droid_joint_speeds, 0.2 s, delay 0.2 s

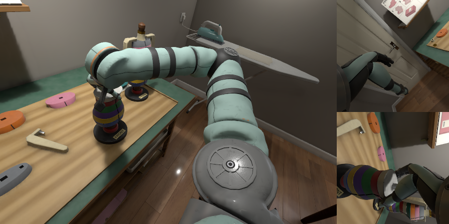R joints 81 91 -59 130 86 -105 79, 506 -347 212, 6 -52 -85, 100 9 2, 74, tips 12 -4 104, 17 84 106, 4 80 106. L joints 34 109 30 106 138 -107 62, 423 368 462, 17 -1 -99, -98 9 -17, 74, tips 13 4 104, 18 -83 105, 4 -83 106. Torso joints 166. Base. Head -57 34. Camera 160 -74 527, 30 -70 -65, -82 -54 19

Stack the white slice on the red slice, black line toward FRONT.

[0.25, -0.10, 0.04, 0.00, 0.35, -0.34, 0.15, 0.01, -0.001, -0.005, 0.001, 0.000, 0.010, -0.007, 0.000, 0.007, 0.000, 0.00, 0.00, 0.00, 0.00, 0.00, 0.00, 0.00, 0.08, 0.000, 0.000, 0.000, 0.000, 0.000, 0.000, 0.000, 0.000, 0.000, 0.000, 0.000, 0.000, 0.00, 0.00, 0.00]
